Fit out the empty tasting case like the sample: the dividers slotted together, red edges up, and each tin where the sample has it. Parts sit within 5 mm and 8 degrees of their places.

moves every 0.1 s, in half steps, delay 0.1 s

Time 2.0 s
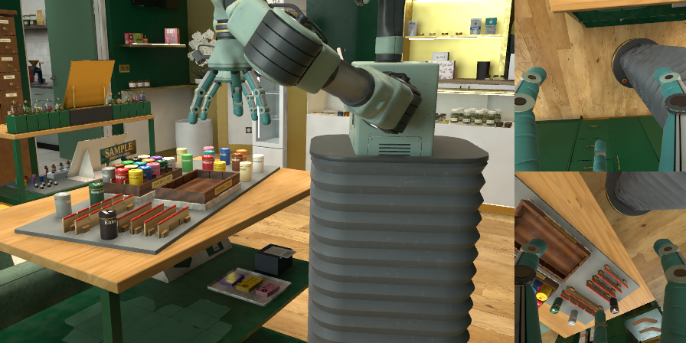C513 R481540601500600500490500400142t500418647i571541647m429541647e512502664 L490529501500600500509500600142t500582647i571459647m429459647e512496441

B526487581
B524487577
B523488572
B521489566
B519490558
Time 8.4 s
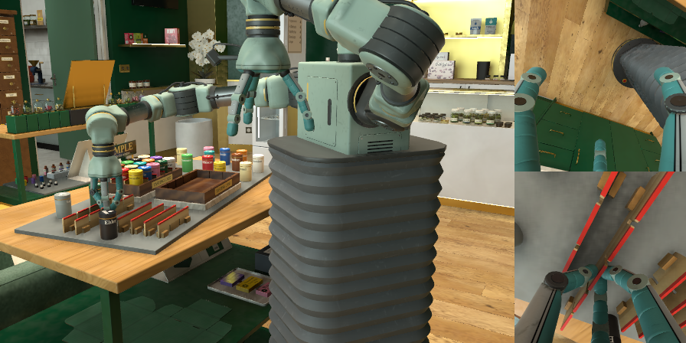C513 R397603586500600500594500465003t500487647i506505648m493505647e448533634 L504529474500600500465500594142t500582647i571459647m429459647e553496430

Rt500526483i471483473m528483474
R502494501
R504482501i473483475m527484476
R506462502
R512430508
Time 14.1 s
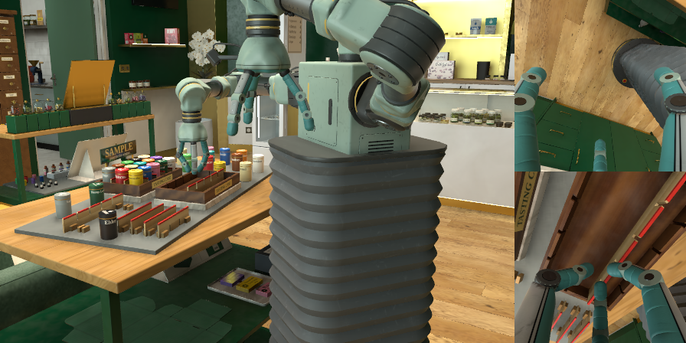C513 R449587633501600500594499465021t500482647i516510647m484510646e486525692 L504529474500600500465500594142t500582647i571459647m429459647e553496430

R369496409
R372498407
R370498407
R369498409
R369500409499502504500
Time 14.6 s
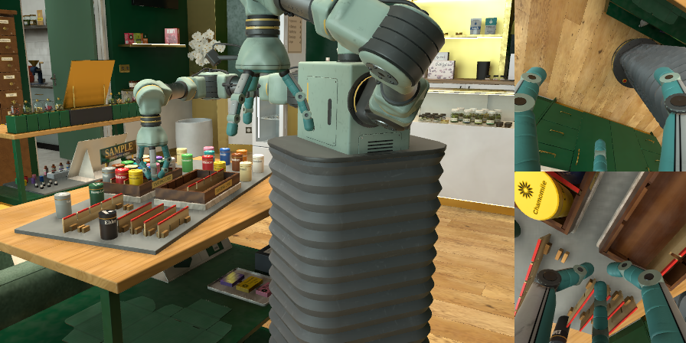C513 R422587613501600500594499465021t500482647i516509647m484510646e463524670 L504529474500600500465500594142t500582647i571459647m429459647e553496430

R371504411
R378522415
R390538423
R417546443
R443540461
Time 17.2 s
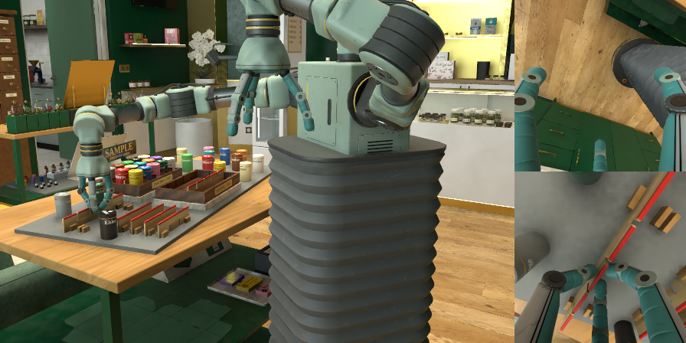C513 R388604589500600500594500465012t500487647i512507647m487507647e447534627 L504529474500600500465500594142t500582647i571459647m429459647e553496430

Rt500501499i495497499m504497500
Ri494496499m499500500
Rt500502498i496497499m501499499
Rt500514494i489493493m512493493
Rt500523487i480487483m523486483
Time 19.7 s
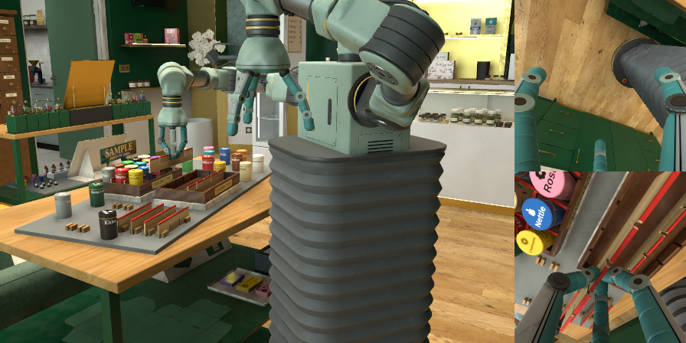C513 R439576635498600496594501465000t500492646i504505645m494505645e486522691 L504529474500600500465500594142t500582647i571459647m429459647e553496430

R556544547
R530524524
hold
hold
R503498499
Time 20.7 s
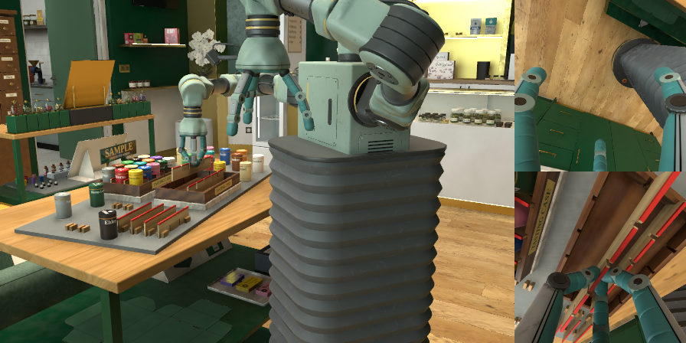C513 R450586646498600496594500465000t500492646i504505645m494505645e500524699 L504529474500600500465500594142t500582647i571459647m429459647e553496430

R502520501
R502516501
R503512503
R504512501503500499500
R502512501504500499500
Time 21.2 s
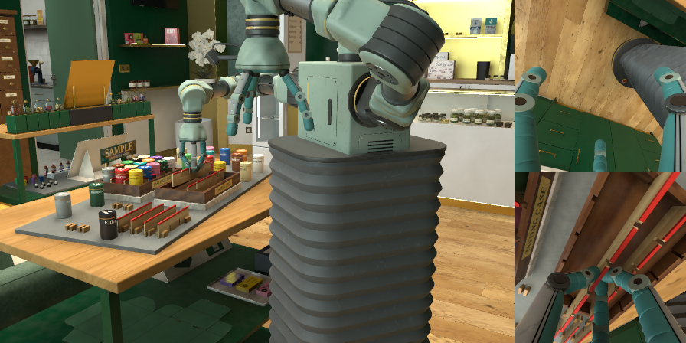C513 R450590646498600496594500465000t500492646i504505645m494505645e500525699 L504529474500600500465500594142t500582647i571459647m429459647e553496430

R501516496507500498500i474482476
R501520496507500498500
R503522497
R503522499503500499500
R502518501
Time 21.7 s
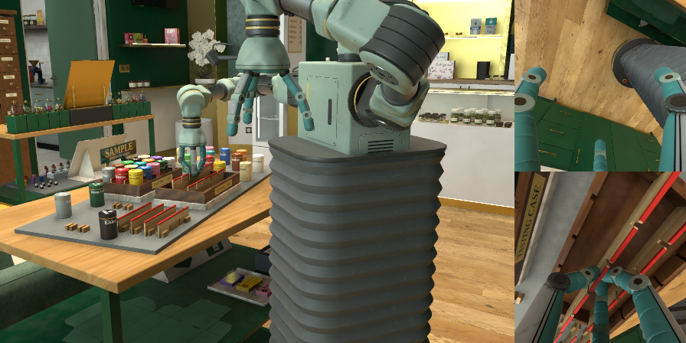C513 R450594646500600499594500466000t500492646i504505645m494505645e497525698 L504529474500600500465500594142t500582647i571459647m429459647e553496430

R502514501
hold
hold
R503498499
hold
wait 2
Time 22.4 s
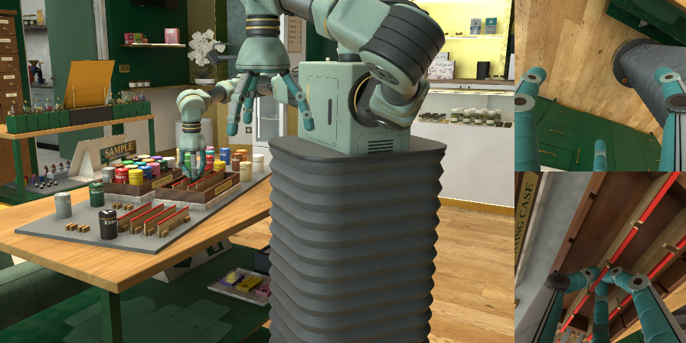C513 R450597646500600500594500465000t500491646i504505646m494505645e496526698 L504529474500600500465500594142t500582647i571459647m429459647e553496430

Rt500519489i479486483m521487484
R503496499t500507496i492495495m508495495
R503494499t500499500i501500500m499500500
R502490501t500498500i502501500m498501500
R502478501t500498500i502501500m497501500
R502464501t500497499i503501499m497501499
R502450494t500493499i508503500m494502500
R503444484i508503500m494502501
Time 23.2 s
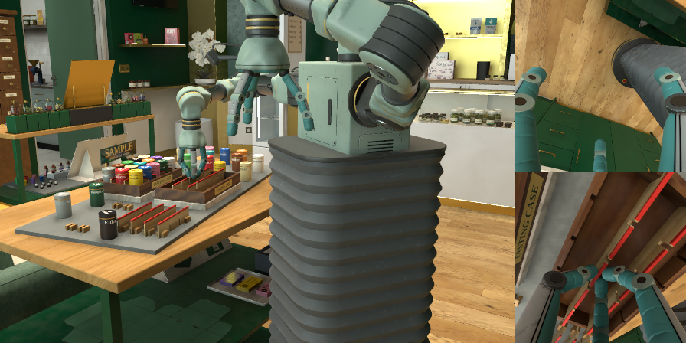C513 R450594646500600500594500465008t500487646i508507646m490507645e497525698 L504529474500600500465500594142t500582647i571459647m429459647e553496430

R502458454t500496500i506502501
R500476420m497501501
R496492381i502500501e401492442 Le497500501
R494496353
R492496338
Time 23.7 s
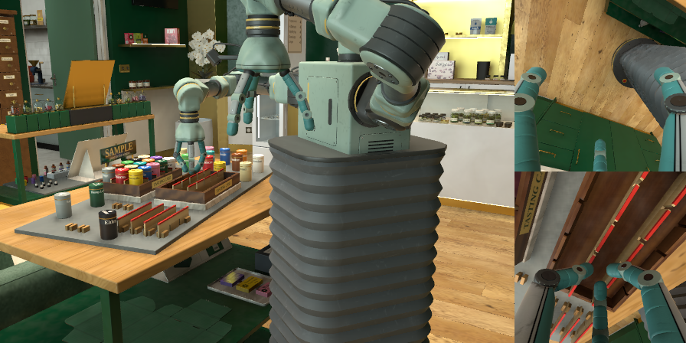C513 R450588632500600500594500465020t500481646i515510647m485509646e489525693 L504529474500600500465500594142t500582647i571459647m429459647e553496430

R496496333
R497498331
R497498331
R497500331
R495502335e413506345
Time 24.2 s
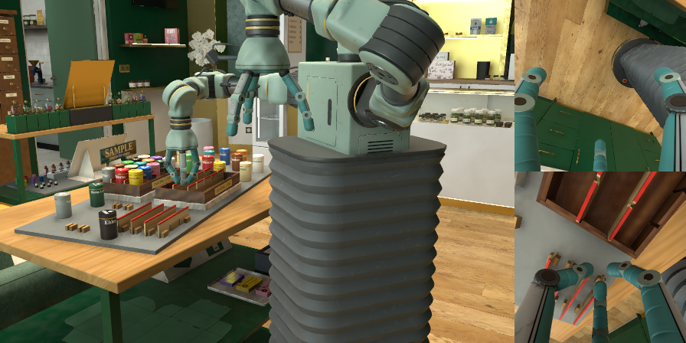C513 R448587597500600500594500465021t500481646i516509647m484509646e463524669 L504529474500600500465500594142t500582647i571459647m429459647e553496430

R496516348500502500500
R496532367
R498540405
R500540441
R501526475
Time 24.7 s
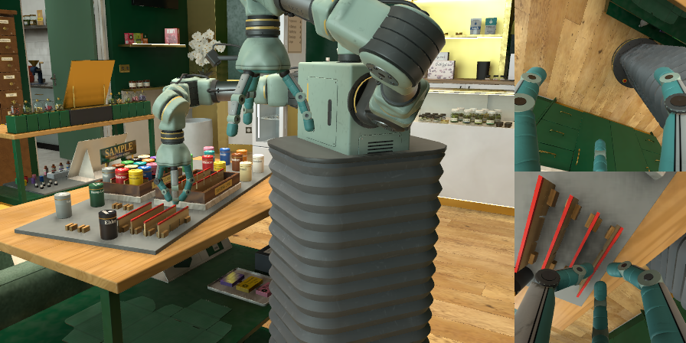C513 R447593568500600501594500465021t500481646i516509647m484509646e449527639 L504529473500600500465500594142t500582647i571459647m429459647e553496430

hold
R502502501
hold
hold
R501506503
R501516503
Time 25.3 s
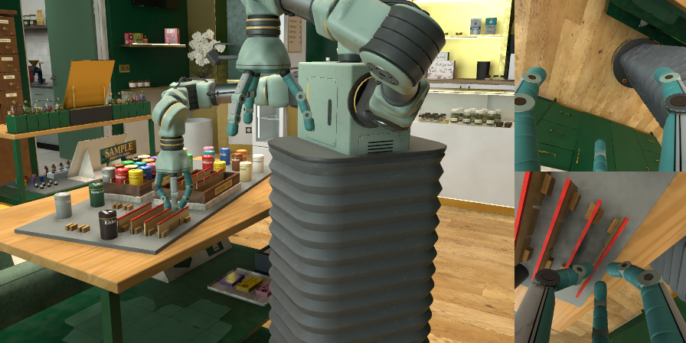C513 R447595566500600500593500465021t500481646i516509647m484509646e448530636 L505529474500600500465500594142t500582647i571459647m429459647e553496430

R501526503
R501530503
R501528503
R501526503
hold
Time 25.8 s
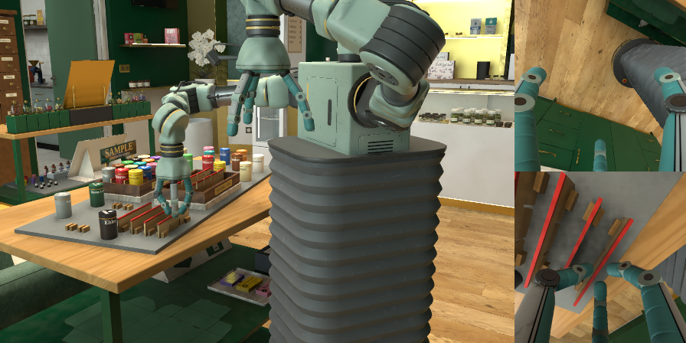C513 R447601566500600501594500465021t500481646i516509647m484509646e449533636 L504529474500600500465500594142t500582647i571459647m429459647e553496430

hold
R502500501
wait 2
Rt500504501i495497500m503498501
hold
Rt500505500i495497500m504497500
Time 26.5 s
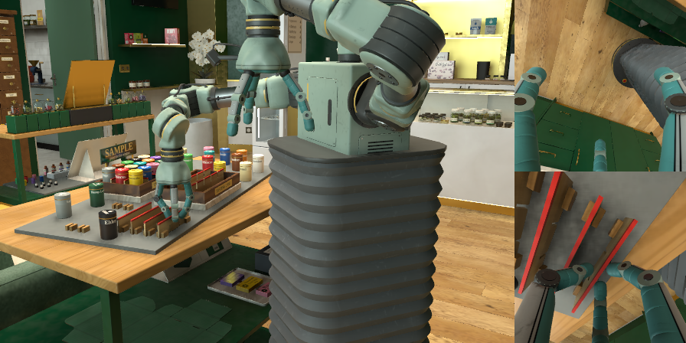C513 R447603566500600500594500465019t500482647i515509647m485509647e449535636 L504529474500600500465500594142t500582647i571459647m429459647e553496430

Rt500506499i495497499m505497499
Rt500506500i495497500m505497500
Rt500505500i495497500m505497500
Rt500501499i499499499m501499499
Rt500510494i488492492m512492492
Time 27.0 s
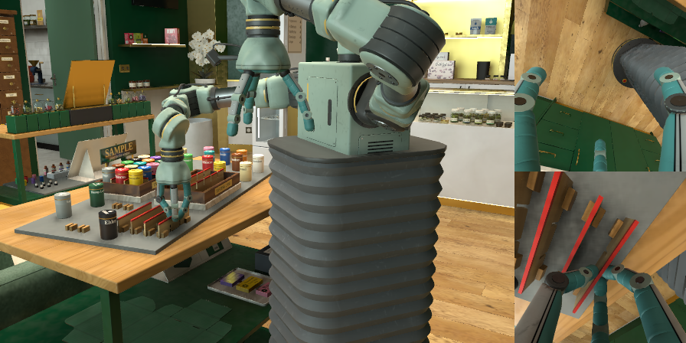C513 R447603566500600500594500465005t500489648i508506648m491506647e449535636 L504529474500600500465500594142t500582647i571459647m429459647e553496430

Rt500520488i478486482m522486483
Rt500525483i473482476m527483477
R501488503i474483476m526484477
R502472501i474483476m526484477
R503442509500496500500
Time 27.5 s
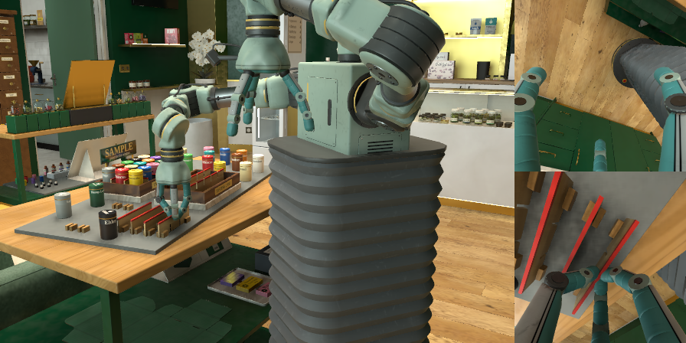C513 R447603566500600500594500465000t500490646i505504645m494504645e449535636 L504529474500600500465500594142t500582647i571459647m429459647e553496430

R504410526500488500500t500524485
R505394558500474500500
R508396595500458500500
R512420628500442500500
R516452650500432500500t500524484
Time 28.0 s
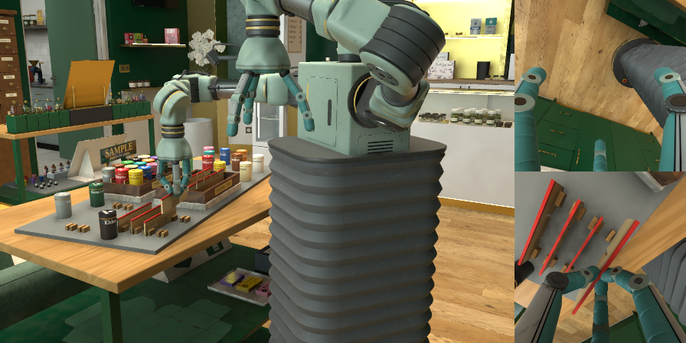C513 R447586574500600500597500476000t500491646i505504645m495504645e450523644 L504529473500600500465500594142t500582647i571459647m429459647e553496430

R518478661500426500500
R520494664500424500500
R524498665502422501500
R529498662502422501500
R531498661502422501500
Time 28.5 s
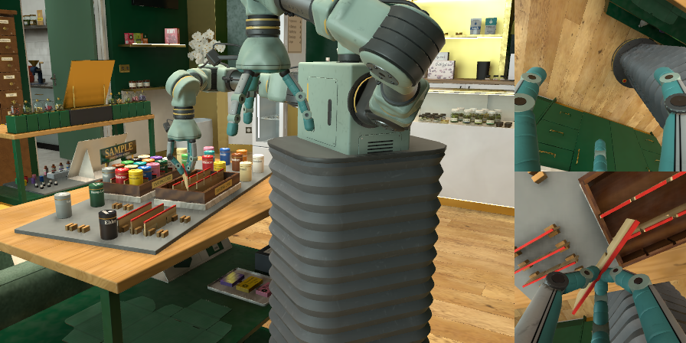C513 R450581606499600500596501527000t500491646i505504645m495504645e468518675 L504529474500600500465500594142t500582647i571459647m429459647e553496430

R534498659502422501500
R536498660503422499500
R537498661503422499500
R538498652502426501500
R537498635502434501500
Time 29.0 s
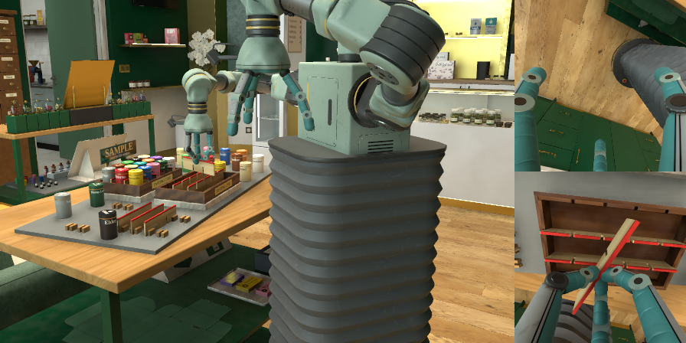C513 R457581640499600500567501574000t500491646i505504645m495504645e497524698 L504529474500600500465500594142t500582647i571459647m429459647e553496430

R533502607502446501500
R523510572503462499500e562520515
R513512540502478501500
hold
R503502503
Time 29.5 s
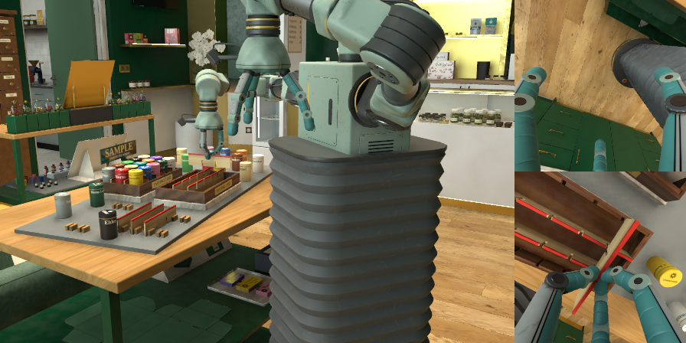C513 R462582661499600500538501593000t500491646i505504645m495504645e517530705 L505529474500600500465500594142t500582647i571459647m429459647e553496430

hold
hold
hold
hold
hold
R501498498
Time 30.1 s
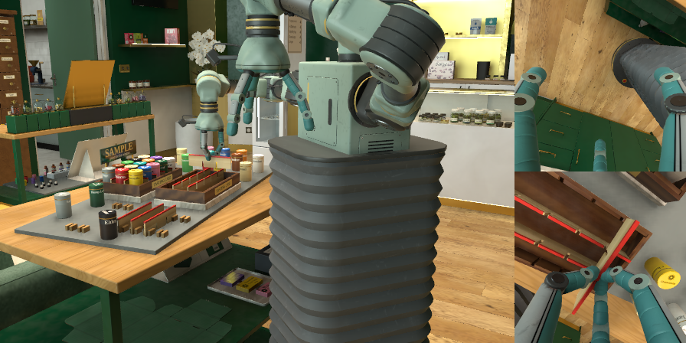C513 R462583662499600500536500593000t500491646i505504645m495504645e518530705 L504529474500600500465500594142t500582647i571459647m429459647e553496430

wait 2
R503496499
R503496499
hold
R503498499
R503506499500498500500
R503514497
R503520497
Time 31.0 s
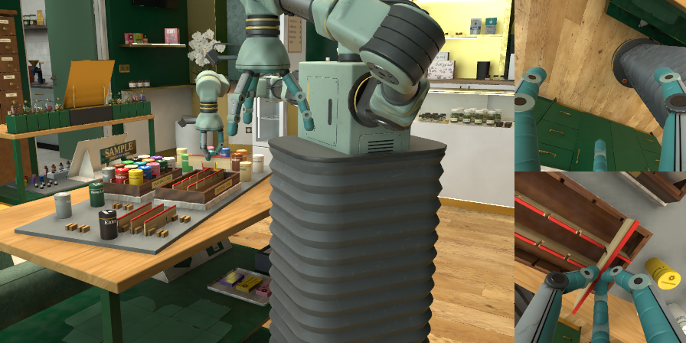C513 R462583662499600500536500593000t500491646i505504645m495504645e518530705 L504529474500600500465500594142t500582647i571459647m429459647e553496430

R503520499
R503520499
R502520501
R503522499
R503524499
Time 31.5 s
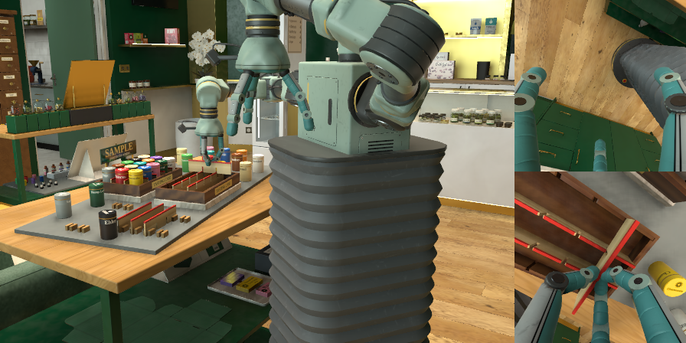C513 R462588662499600500535500594000t500491646i505504645m495504645e518530705 L504529474500600500465500594142t500582647i571459647m429459647e553496430

R503526499
R503526499
R503526499
R503522499
R503516499
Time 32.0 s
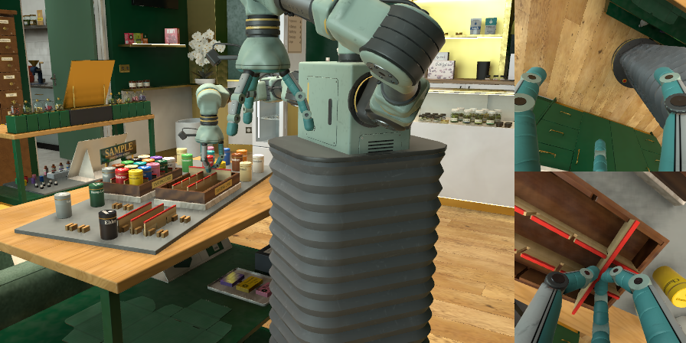C513 R462594662499600500535500594000t500491646i505505645m495505645e518530705 L504529474500600500465500594142t500582647i571459647m429459647e553496430

R503506499
hold
hold
R503496499t500513493i486491490m514491490
R503492499t500501500i499500500m501500500
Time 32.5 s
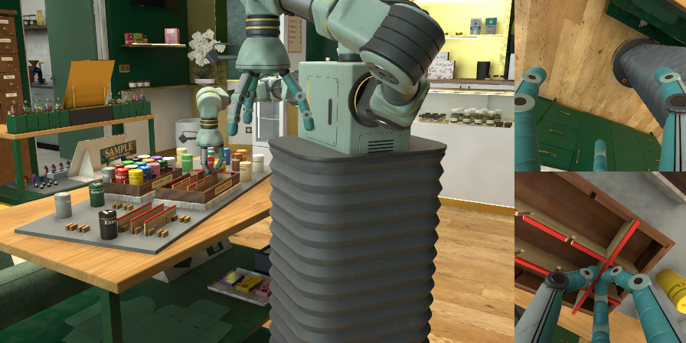C513 R462596662499600500535500594000t500491646i505505645m495505645e518530705 L504529474500600500465500594142t500582647i571459647m429459647e553496430

R501480498t500499500i501501500m499501500
R499466496t500498500i502501500m498501500
R497456482500508500500t500497499i503501499m497501499
R491454462500518500500t500493500i507503500m494502500
R482464425500536500500t500494500i509503500m492502500
